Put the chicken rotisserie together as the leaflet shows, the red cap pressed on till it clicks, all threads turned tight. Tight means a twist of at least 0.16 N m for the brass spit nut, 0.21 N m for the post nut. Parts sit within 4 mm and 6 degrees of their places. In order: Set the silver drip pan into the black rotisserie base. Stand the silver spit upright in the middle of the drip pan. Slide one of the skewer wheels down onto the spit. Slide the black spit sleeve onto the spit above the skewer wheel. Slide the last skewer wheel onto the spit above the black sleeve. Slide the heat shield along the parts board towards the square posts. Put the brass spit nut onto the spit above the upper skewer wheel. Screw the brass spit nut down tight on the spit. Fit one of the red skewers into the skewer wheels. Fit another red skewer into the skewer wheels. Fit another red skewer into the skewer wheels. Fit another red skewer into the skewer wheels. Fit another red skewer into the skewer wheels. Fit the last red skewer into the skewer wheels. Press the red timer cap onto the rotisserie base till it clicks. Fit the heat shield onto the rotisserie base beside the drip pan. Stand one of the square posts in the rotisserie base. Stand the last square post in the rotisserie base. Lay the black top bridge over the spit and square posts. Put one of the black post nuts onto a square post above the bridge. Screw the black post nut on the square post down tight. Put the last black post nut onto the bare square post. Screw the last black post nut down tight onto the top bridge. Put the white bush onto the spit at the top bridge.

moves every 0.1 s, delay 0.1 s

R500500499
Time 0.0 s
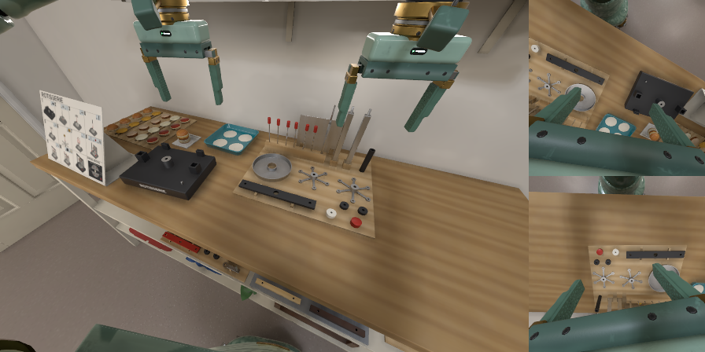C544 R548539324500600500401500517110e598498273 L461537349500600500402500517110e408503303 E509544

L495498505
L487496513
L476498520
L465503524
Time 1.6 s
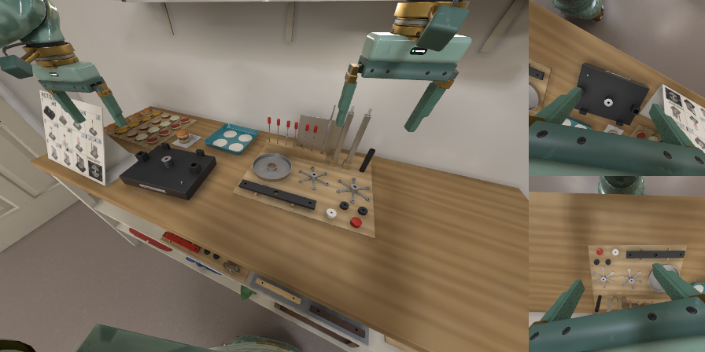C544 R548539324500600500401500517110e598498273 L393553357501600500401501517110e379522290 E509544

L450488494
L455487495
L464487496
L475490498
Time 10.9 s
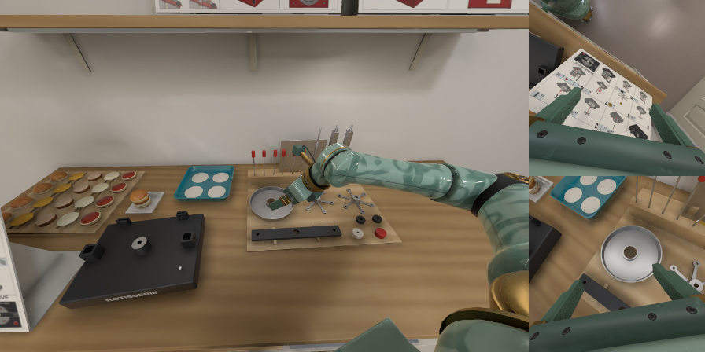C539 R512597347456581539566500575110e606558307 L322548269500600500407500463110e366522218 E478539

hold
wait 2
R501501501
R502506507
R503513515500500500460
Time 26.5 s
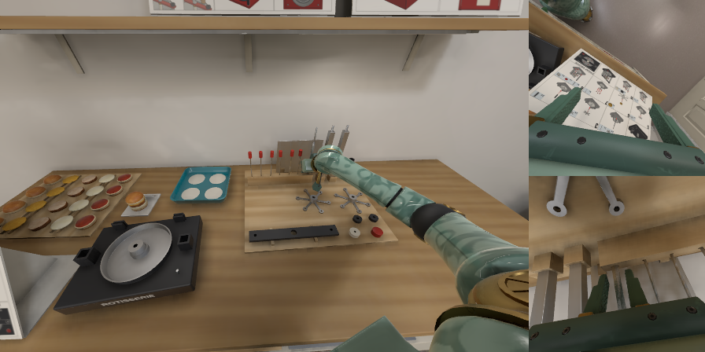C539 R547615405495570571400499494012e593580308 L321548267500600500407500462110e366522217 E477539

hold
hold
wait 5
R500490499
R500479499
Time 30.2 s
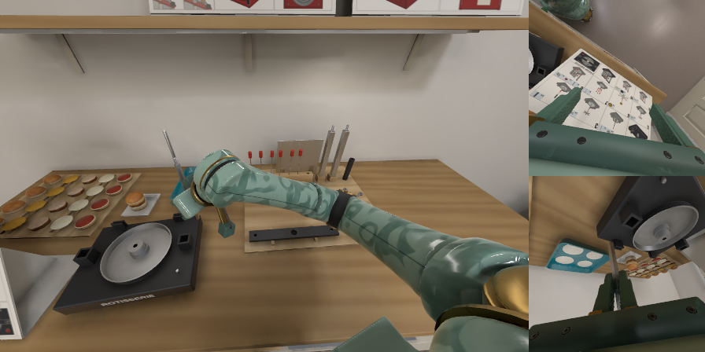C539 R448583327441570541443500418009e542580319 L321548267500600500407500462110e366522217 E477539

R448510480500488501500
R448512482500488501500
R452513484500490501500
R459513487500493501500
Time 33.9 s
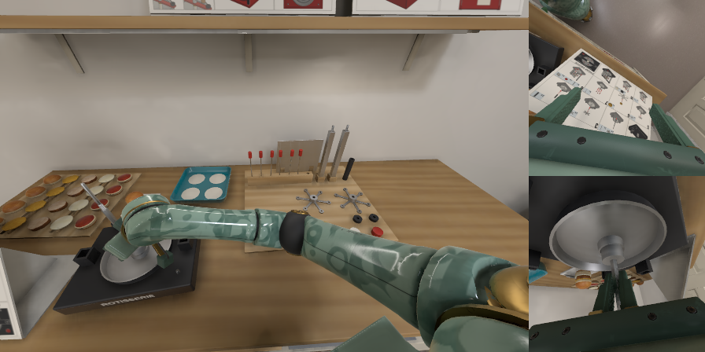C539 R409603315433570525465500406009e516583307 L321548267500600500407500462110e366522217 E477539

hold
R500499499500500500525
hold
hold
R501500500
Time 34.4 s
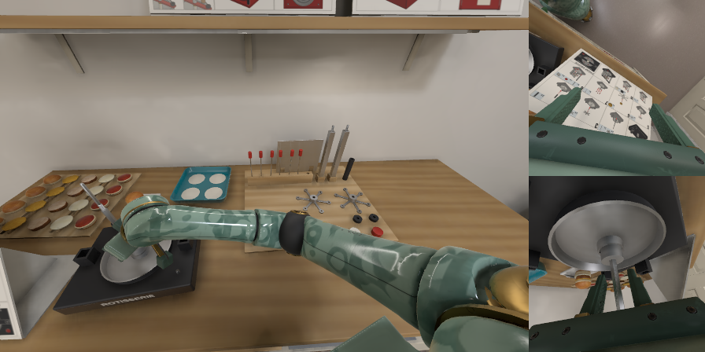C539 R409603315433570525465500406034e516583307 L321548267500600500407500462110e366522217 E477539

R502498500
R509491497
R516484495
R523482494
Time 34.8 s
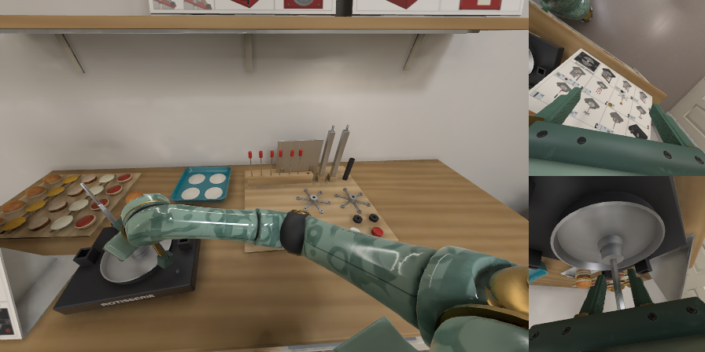C539 R411602315433570525465499406034e517584307 L321548267500600500407500462110e366522217 E477539

R527484497500501500500
R535493505500504499500
R543501512500507499500e534507510
R550506517499511500500
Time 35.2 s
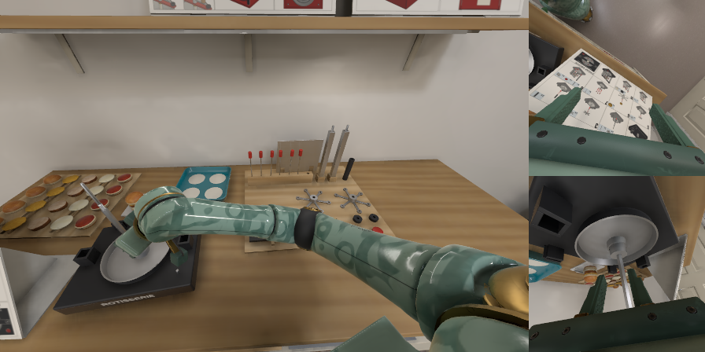C539 R422596314433570527462500407034e525585311 L321548267500600500407500462110e366522217 E477539

R554508519499515499500
R555508519500517499500
R555507519500518499500
R555508520500518499500
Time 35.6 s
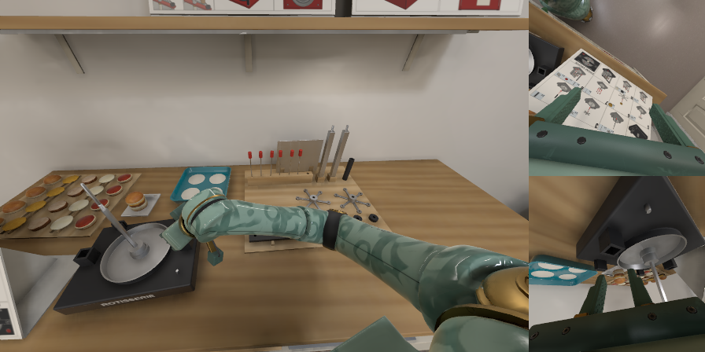C539 R444599321440570539445499417034e542590312 L321548267500600500407500462110e366522217 E477539

R555508520500518499515
R556508520499517499500e540504496
R556507520499517499500e540501495
R556508519500518499500e540500493
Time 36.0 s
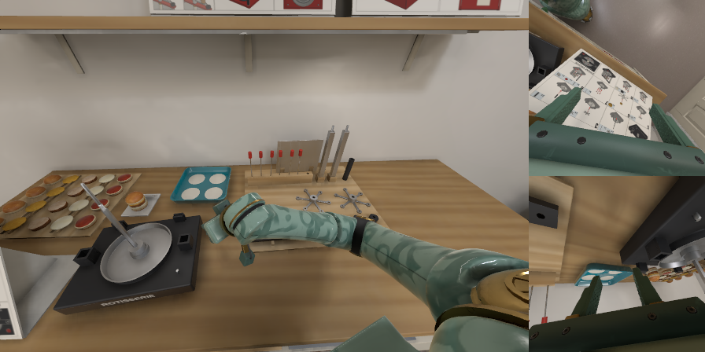C539 R468602329452571552426499433049e559593310 L321548267500600500407500462110e366522217 E477539

R556508519500518499500
R556507520499518499500
R556507520499518499500
R556508519500518499500
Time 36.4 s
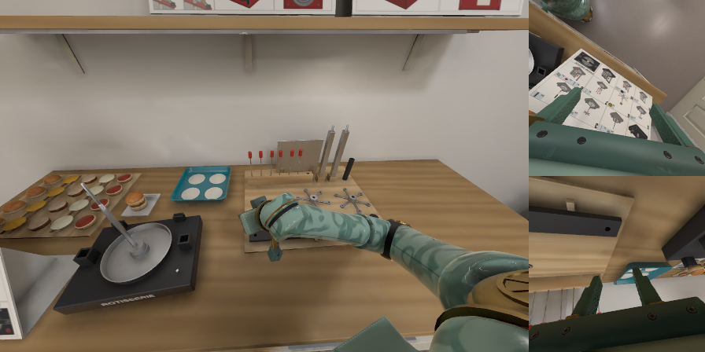C539 R491605337467572561411499454049e577593307 L321548267500600500407500462110e366522217 E477539

R556507519500517499500
R556507518499517500500e539482489
R556507518499518500500e537479489
R555507518500518500500e534478489
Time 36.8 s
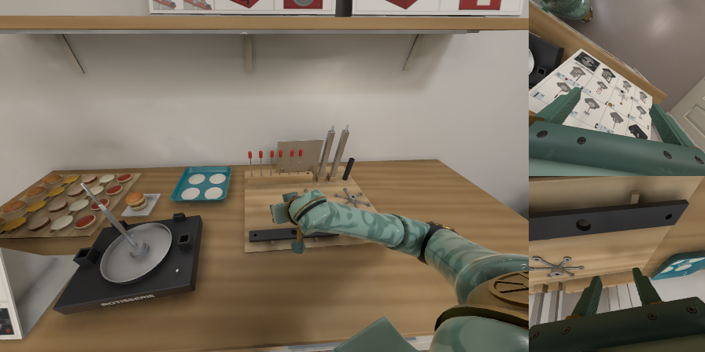C539 R515608345484572567403499478049e594587301 L321548267500600500407500462110e366522217 E477539

R555507518500517499500
R555507518499517499500
R555506518499517500500
R555506518499517500500
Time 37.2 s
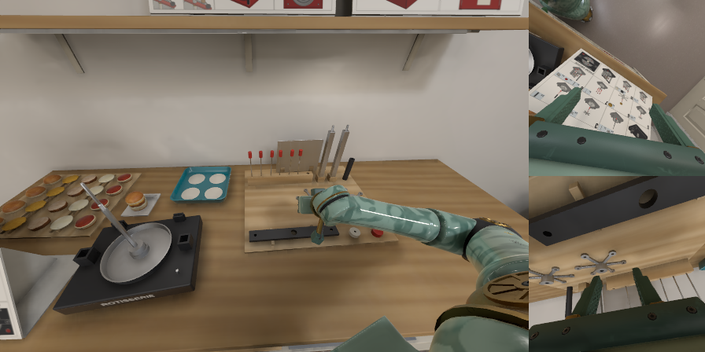C539 R539611353501573568400499504049e608577296 L321548267500600500407500462110e366522217 E477539

R555506517500517500500
R555506517500517500500
R554506517499517500500
R549505515499514500500
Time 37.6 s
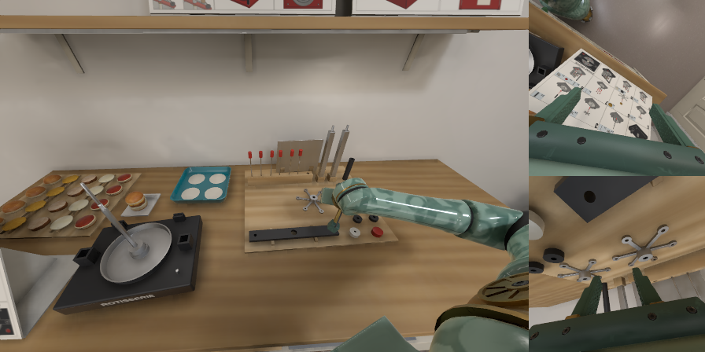C539 R562615360518574565404498528049e617566291 L321548267500600500407500462110e366522217 E477539

R543505513500510500500
R532503510500506499500
R521502507
R511501503
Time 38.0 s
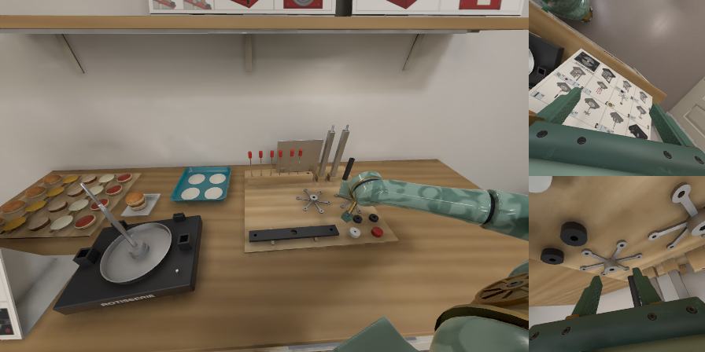C539 R581617366528574561410499543049e620557289 L321548267500600500407500462110e366522217 E477539

hold
hold
hold
hold
hold
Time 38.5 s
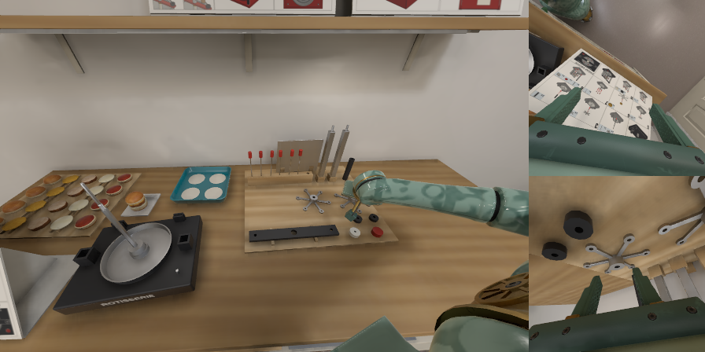C539 R584617367529574560410499544049e621555289 L321548267500600500407500462110e366522217 E477539

R499500500
hold
R500500500
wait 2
R503506505
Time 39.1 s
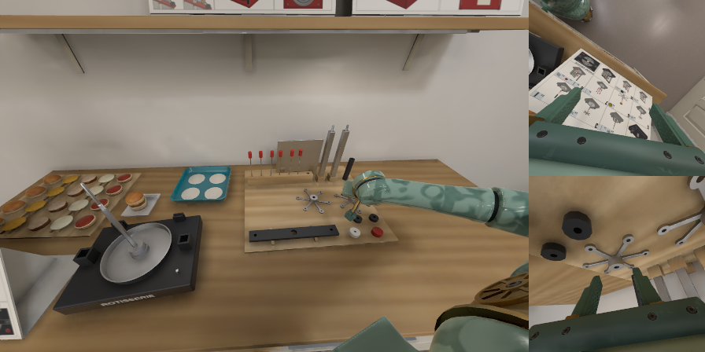C539 R583617367529574561410499544049e621556289 L321548267500600500407500462110e366522217 E477539

R506513510
R507516513
R506516513
R505514511
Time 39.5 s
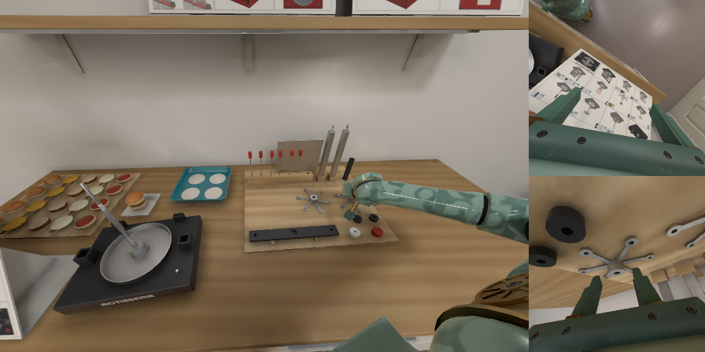C539 R586623372529574560410499544049e620560289 L321548267500600500407500462110e366522217 E477539

R504510508
R503505504
hold
hold
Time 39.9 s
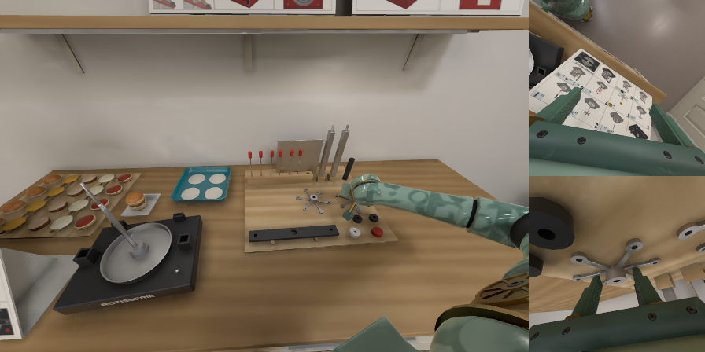C539 R587627375529574560410499544049e618564290 L321548267500600500407500462110e366522217 E477539

R500500500500500500460
R500500500500500500460
R500500500500500500460
R500500500500500500490
R500500500500500500490
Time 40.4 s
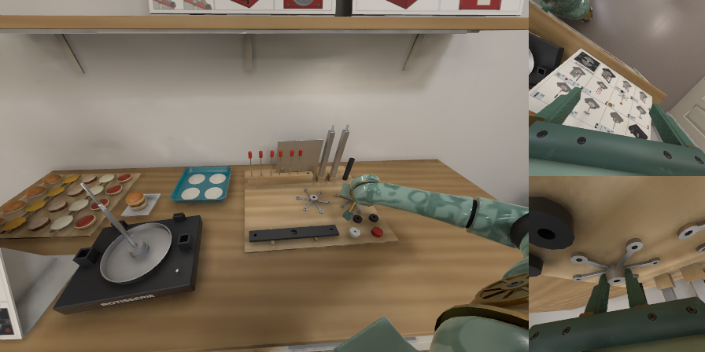C539 R587627375529574560410499544025e618564290 L321548267500600500407500462110e366522217 E477539

R500500500500500500490
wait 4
R500490500
R498480499
R489474499
R477473497500498500500
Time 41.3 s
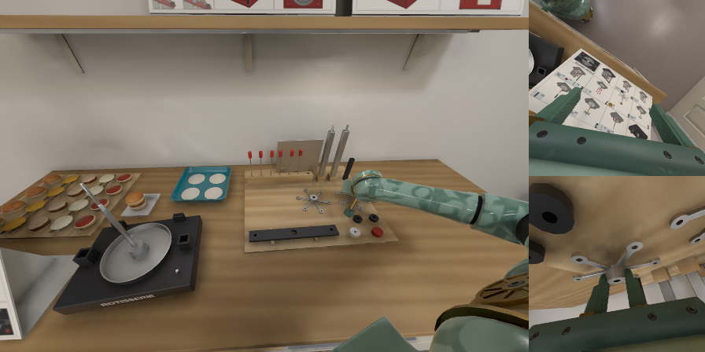C539 R586621374529574560410499544025e619562290 L321548267500600500407500462110e366522217 E477539

R465471494500494500500
R457470491500490500500e494502508
R454470489500487500500
R453471488500486500500
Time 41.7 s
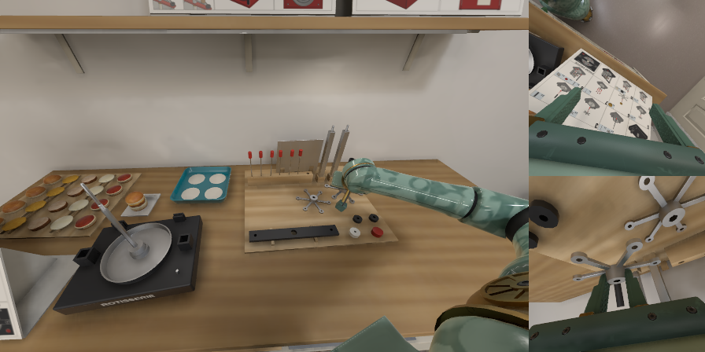C539 R570609372522574563406499534025e617563293 L321548267500600500407500462110e366522217 E477539

R452472487500485501500
R452472487500485501500
R452473487500486500500
R452473486500486500500
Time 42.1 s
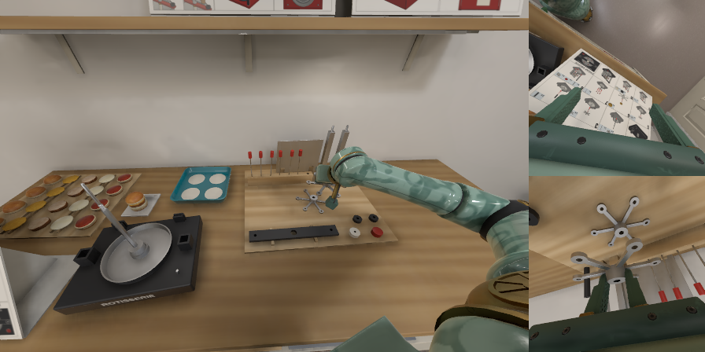C539 R550597366508574566401499513025e611567298 L321548267500600500407500462110e366522217 E477539

R452473485501486500500
R452474485501486500500
R452474485500485500500
R452474484500485500500
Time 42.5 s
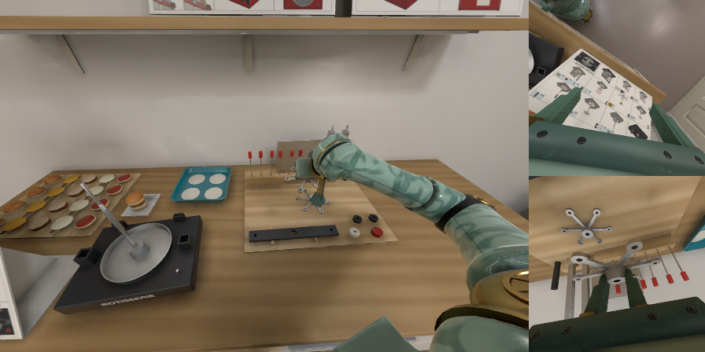C539 R529586360494574567400499491025e600572307 L321548267500600500407500462110e366522217 E477539

R452475483500486500500
R451475483500486501500
R451475483500485501500
R452476483500485500500
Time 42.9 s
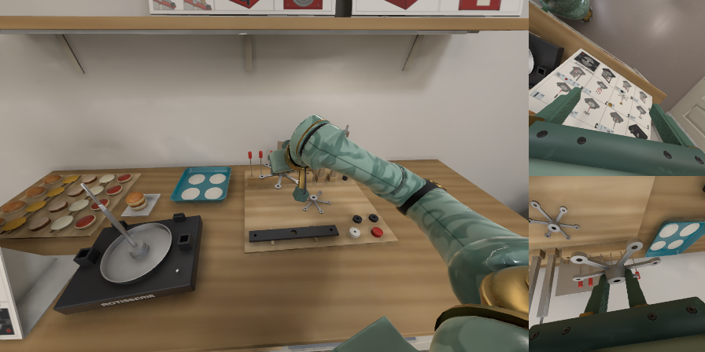C539 R508575353480574564405499470025e584570318 L321548267500600500407500462110e366522217 E477539

R452476482500486500500e458489517
R451477481500486501500e457490514
R450478481500485501500e456489510
R451478481500485500500e456489507
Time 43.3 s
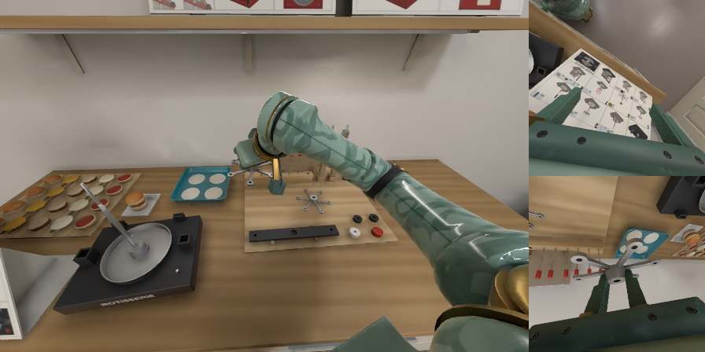C539 R487565346466574558413500451025e567565326 L321548267500600500407500462110e366522217 E477539

R451478481500486500500e455490504
R451479480500486501500e455492501
R451480480500485501500e455493497
R451481480500485501500e454495493
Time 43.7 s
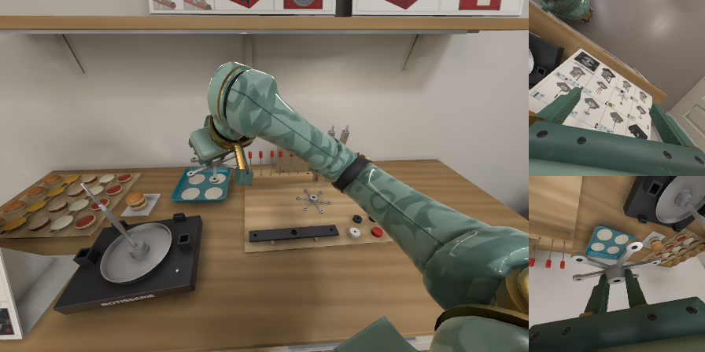C539 R465556338455574550426500433025e547560328 L321548267500600500407500462110e366522217 E477539

R450482479500486501500
R450484479500486501500
R449486479501485501500e457498484
R449488479501485501500e457499480
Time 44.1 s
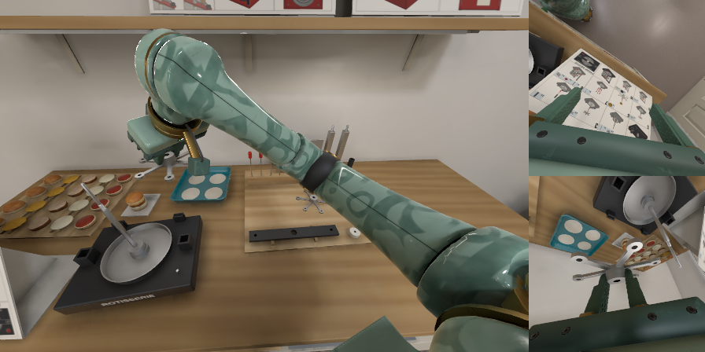C539 R443549329446575539442500419025e528556325 L321548267500600500407500462110e366522217 E477539

R449491478500486501500e459498478
R450494478500487501500e463497477
R455499479500489502500e471495481
R461503482500492502500e482490488
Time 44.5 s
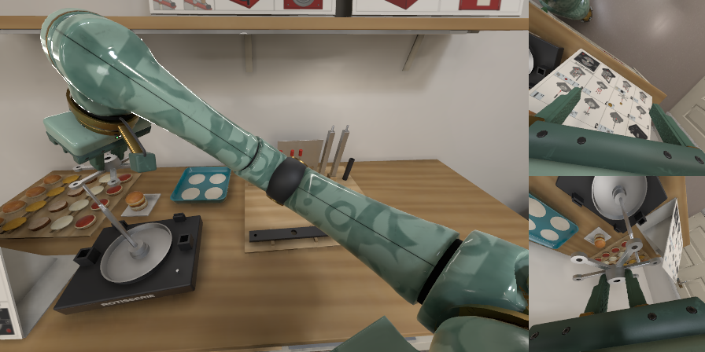C539 R421546320439575527460500408025e509554316 L321548267500600500407500462110e366522217 E477539

R471505488e490487494
R482505493e496489498
R492504497e500494501
hold
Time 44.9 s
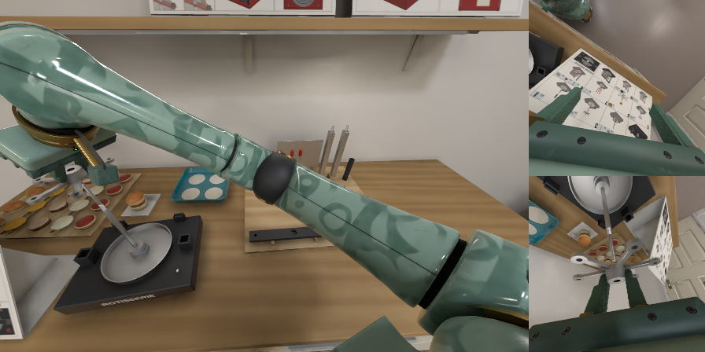C539 R410548315437574524465500406025e503549312 L321548267500600500407500462110e366522217 E477539

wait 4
R501499500
hold
hold
R501504500
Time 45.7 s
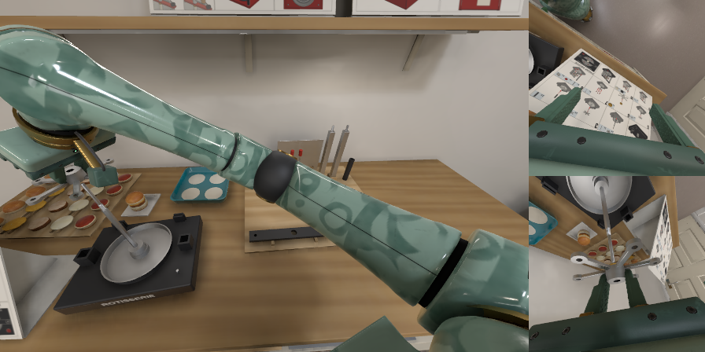C539 R410548315437574524464500407025e504549312 L321548267500600500407500462110e366522217 E477539

R501508500
R501509500
R500507500
R500504500
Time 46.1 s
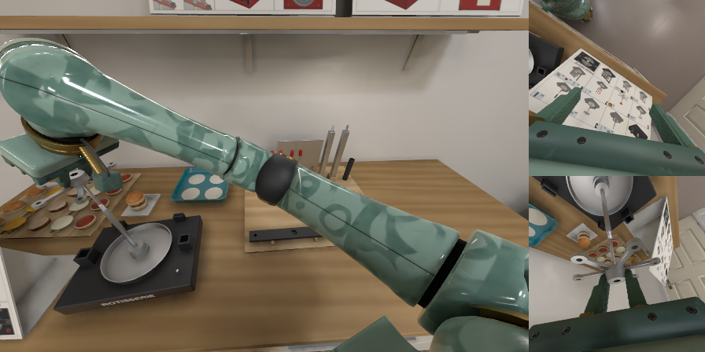C539 R410551315437574524464500407025e504551313 L321548267500600500407500462110e366522217 E477539

hold
hold
hold
R501511499500500499500
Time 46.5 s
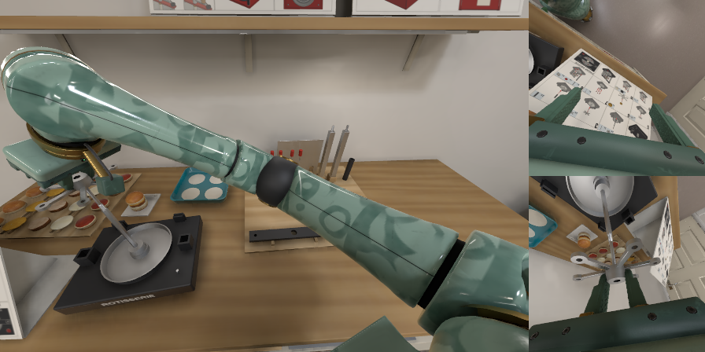C539 R410552315437574524464500407025e505552313 L321548267500600500407500462110e366522217 E477539

R500524499
R500529500
R500527500499500499500
R500522500499500497500
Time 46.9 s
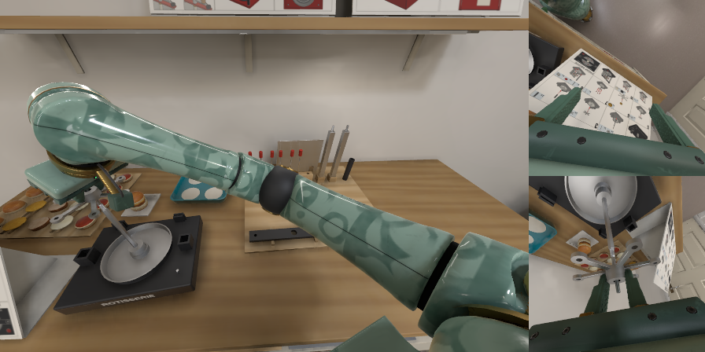C539 R410562315437574524464500407025e506557312 L321548267500600500407500462110e366522217 E477539

R500516501499500497500
R500511500499500498500
R500508500
R501506499
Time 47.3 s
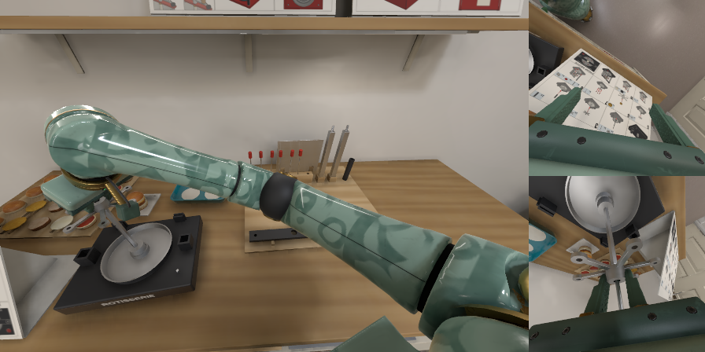C539 R409569315440577522464499407025e506560312 L321548267500600500407500462110e366522217 E477539

R501505499
hold
hold
hold
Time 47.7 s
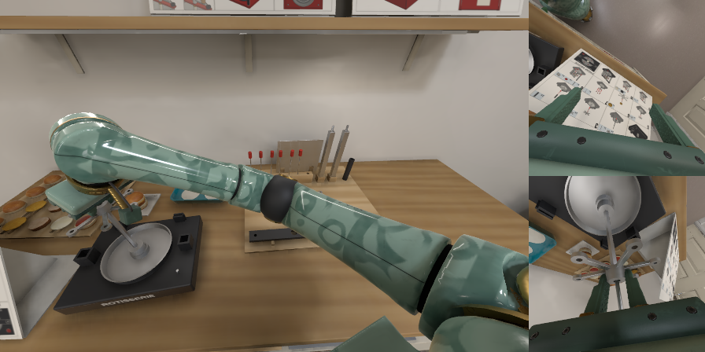C539 R409571315440577522464499407025e506562311 L321548267500600500407500462110e366522217 E477539

R502502500501500502500
R502506499502500505500
R502512499
R501518499
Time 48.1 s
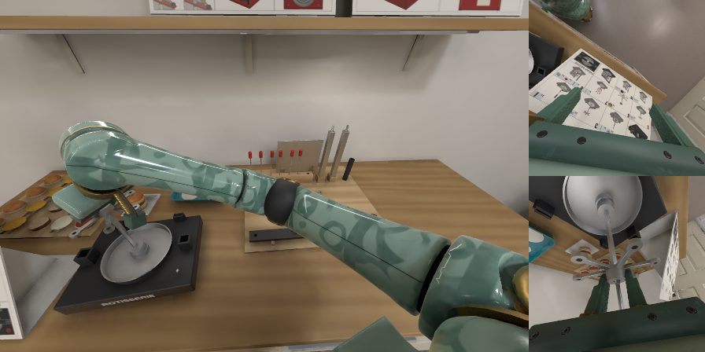C539 R410573315437574524464500407025e508564312 L321548267500600500407500462110e366522217 E477539

R501526499
R500533500
R501537500
R501537500
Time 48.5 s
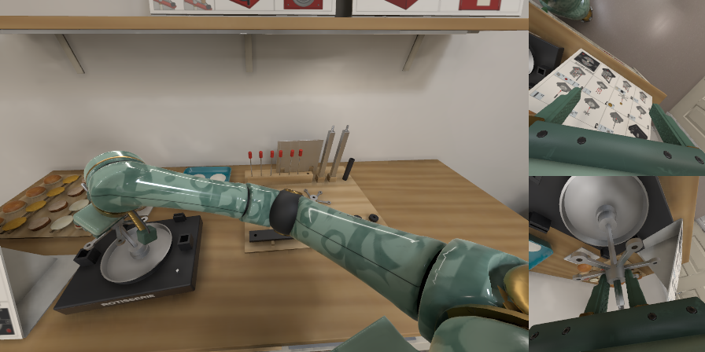C539 R410585315437574524464500407025e511571311 L321548267500600500407500462110e366522217 E477539

R501536499
R501534499
R501528499
R501521500
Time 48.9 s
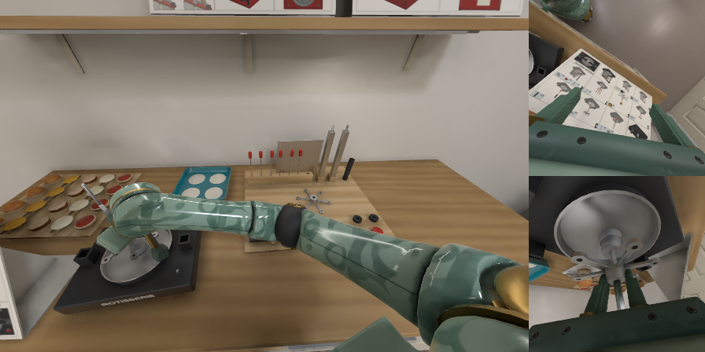C539 R410600315437574524464499407025e514579308 L321548267500600500407500462110e366522217 E477539

R501515500
R501510500
R501505500
hold
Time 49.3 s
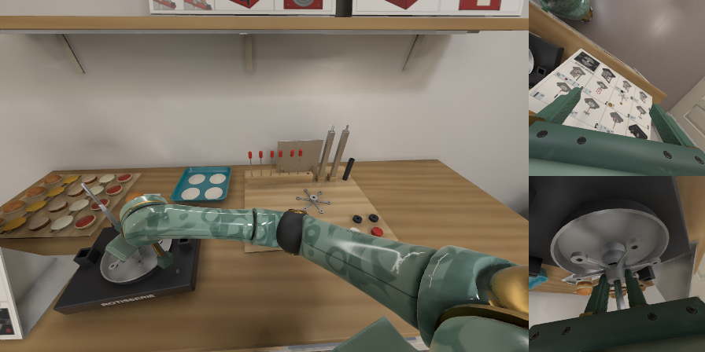C539 R410607315437574524464499407025e515582307 L321548267500600500407500462110e366522217 E477539

hold
R501499500500500500525
hold
hold
hold
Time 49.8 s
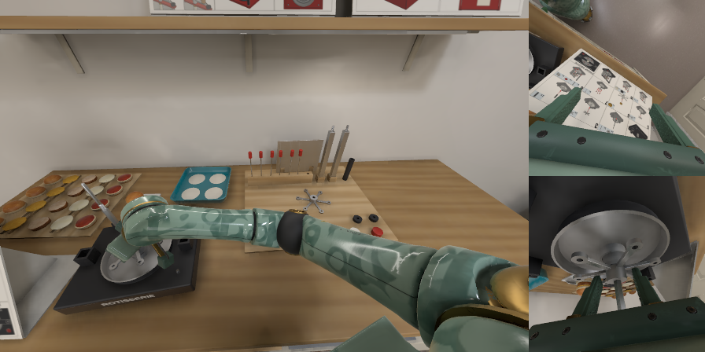C539 R410607315437574524464499407050e515583307 L321548267500600500407500462110e366522217 E477539

R501498499
R507491497
R515483495
R521480495
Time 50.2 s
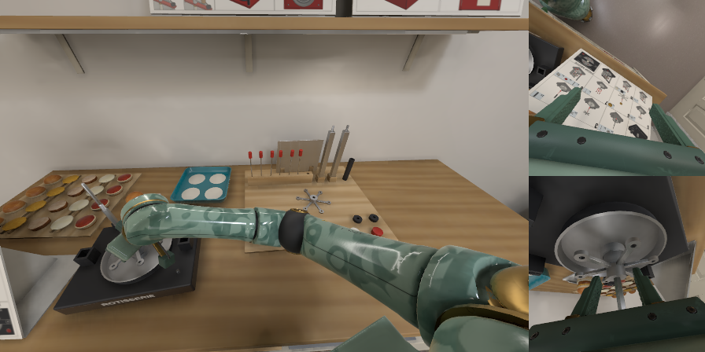C539 R412604315437574524464499407050e516583307 L321548267500600500407500462110e366522217 E477539

R525482498
R532490508500501500500
R539498518500503500500
R545502523500506500500
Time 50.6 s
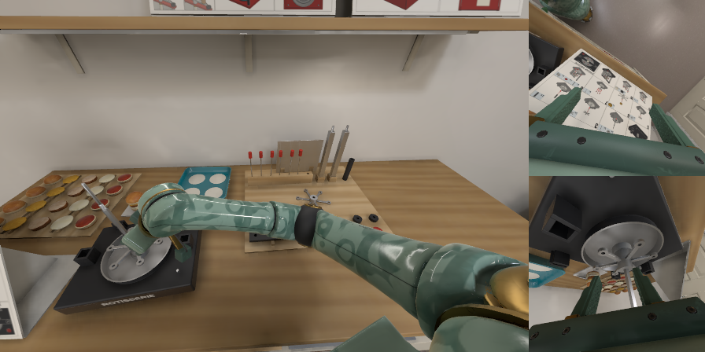C539 R424598316437573525463500407050e524583311 L321548267500600500407500462110e366522217 E477539

R549504525500509500500
R551504526500510499500
R551504525500511499500
R551504525500511500500
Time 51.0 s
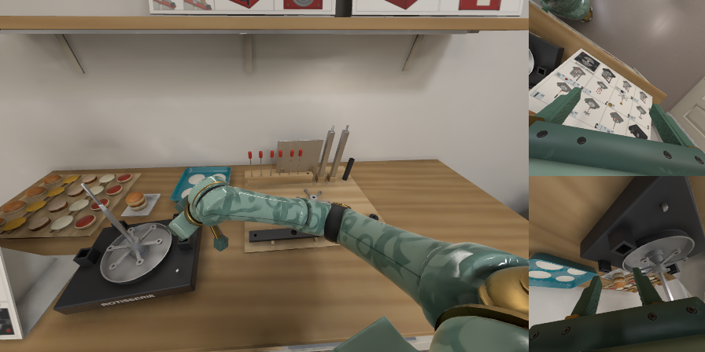C539 R445600327441573533452500412050e542587315 L321548267500600500407500462110e366522217 E477539

R552505524499510500500
R552505524499510500500
R552505524500511499495
R552505524500511499500
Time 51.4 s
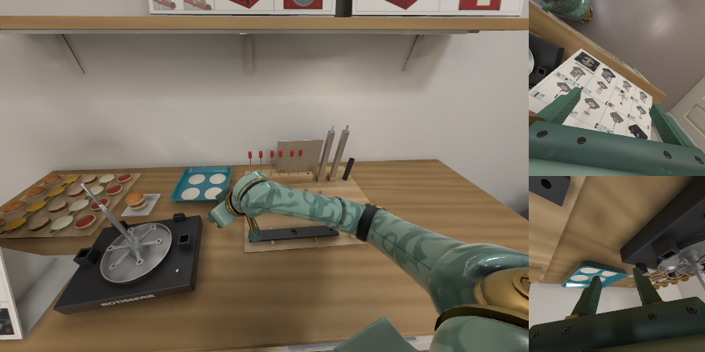C539 R467602337446574541439499421049e562587315 L321548267500600500407500462110e366522217 E477539

R552504524500511500500
R552504524500510500500
R552504523500510500500
R552505523500510499500
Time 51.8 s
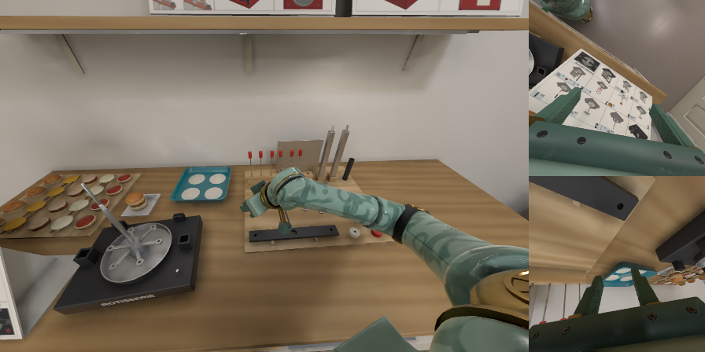C539 R489604347453574548428499431045e582584311 L321548267500600500407500462110e366522217 E477539

R552505523500510499500
R552504523500511500500
R552504523500511500500
R551504523500510500500
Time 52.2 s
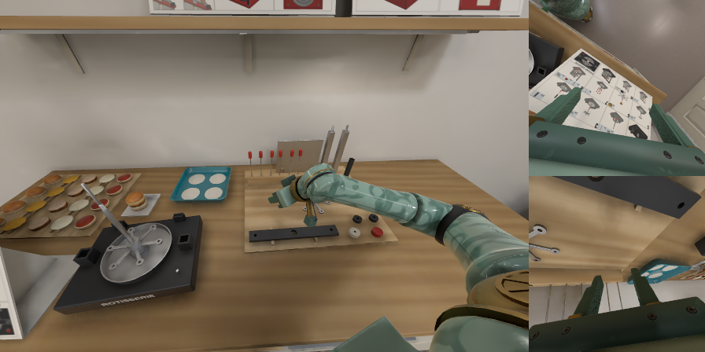C539 R511606357461574555418499443045e599577305 L321548267500600500407500462110e366522217 E477539

R551504523500510500500
R552504524501510500500
R552504524501510499500
R551505523500511499500
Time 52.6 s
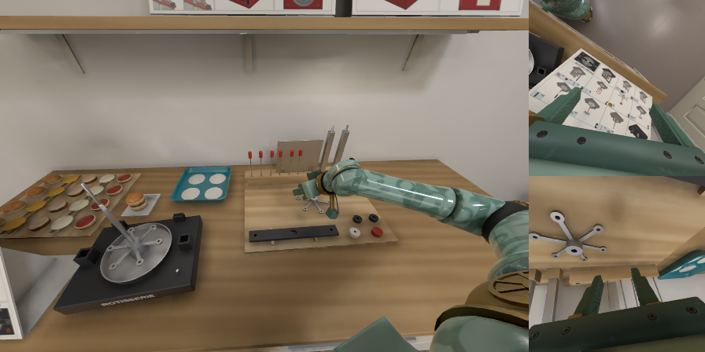C539 R534608367470574561410499456045e612567297 L321548267500600500407500462110e366522217 E477539

R551504523500511500500
R551504524500510500500
R551504525500510500500
R551504525500511500500
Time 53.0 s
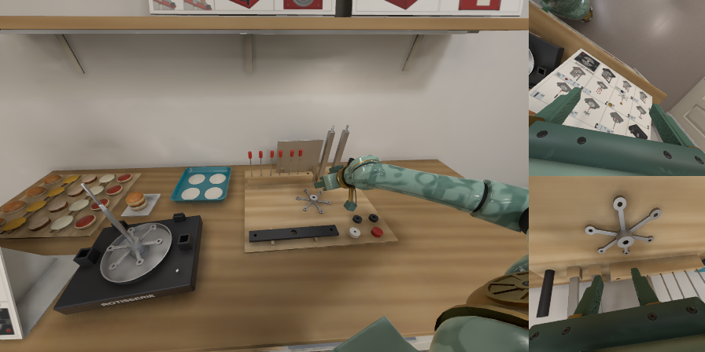C539 R556610377479574564405499470045e618558293 L321548267500600500407500462110e366522217 E477539

R550504526500511500500
R549504527500510500500
R548504528500510500500
R543503528500508499500
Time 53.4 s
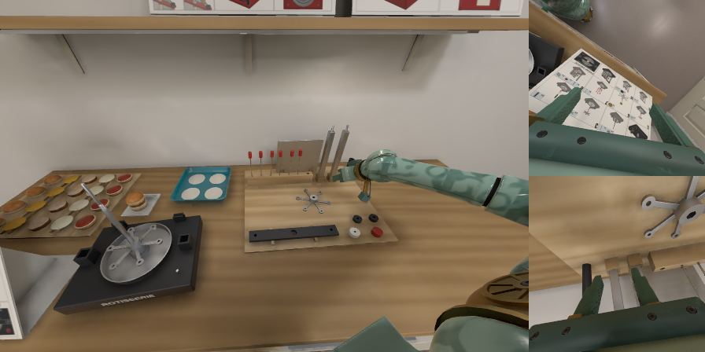C539 R577612388489574566401499485045e620554291 L321548267500600500407500462110e366522217 E477539

R535503526500506499500
R525502521
R515501515
R507500508
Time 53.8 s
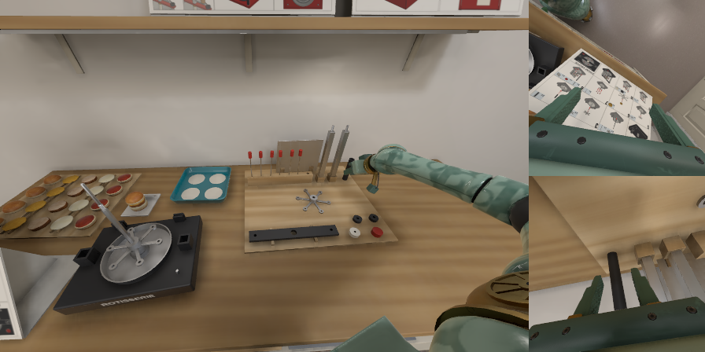C539 R591613398494574567400499492045e617558294 L321548267500600500407500462110e366522217 E477539

R502499503
hold
hold
hold
hold
